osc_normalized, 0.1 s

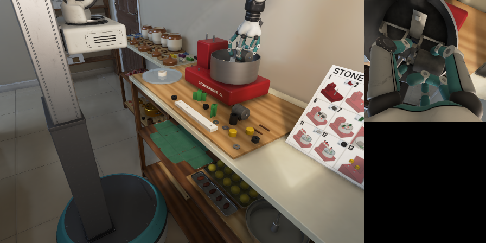R 672 -188 1056, -1 11 -99, -59 -80 -8, 56, tips 0 -55 147, 31 -10 149, -12 -17 93, -19 26 148, -52 -17 147. Base. Camera -114 -933 1347, 45 72 -53, 85 -52 0

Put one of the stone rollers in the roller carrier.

[0.001, 0.002, -0.041, 0.000, 0.000, 0.000, 0.47, 0.000, 0.000, 0.000, 0.000, 0.000, 0.000, 0.000, 0.000, 0.000, 0.000, 0.000, 0.000, 0.000, 0.000, 0.000, 0.000, 0.000, 0.000]
